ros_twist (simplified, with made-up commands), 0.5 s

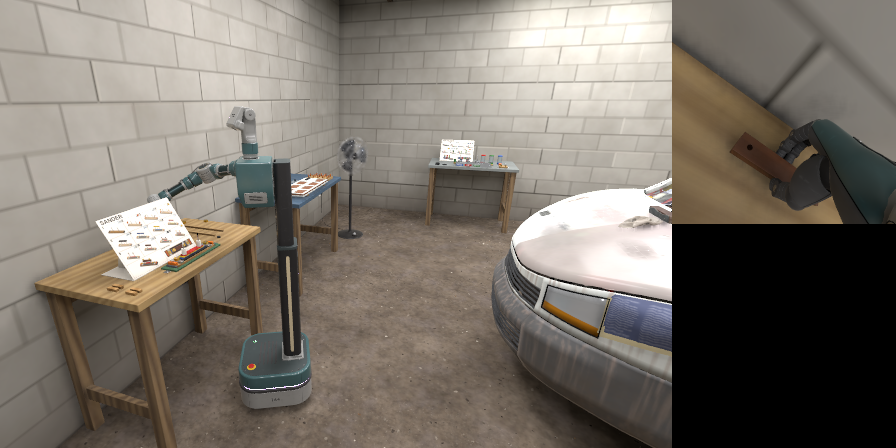R 690 -290 18, -12 6 -99, 88 -45 -13, 24, tips 15 28 124, 23 67 125, 6 66 125, -10 40 60, -21 40 54. Base. Camera -130 1754 768, -12 -94 -33, -99 13 0

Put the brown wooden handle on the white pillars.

twist: {linear: {x: 0.000, y: 0.000, z: 0.064}, angular: {x: 0.00, y: 0.00, z: 0.00}}
gripper: {position: 0.009}
thumb: {thumb_x: 0.000, thumb_y: 0.000, thumb_z: 0.000}
index: {index_x: 0.000, index_y: 0.000, index_z: 0.000}
middle: {middle_x: 0.000, middle_y: 0.000, middle_z: 0.000}
ring: {ring_x: -0.001, ring_y: 0.003, ring_z: -0.005}
little: {little_x: -0.001, little_y: 0.002, little_z: -0.005}
cmd_vel: {linear: {x: 0.000, y: 0.000}, angular: {z: 0.000}}
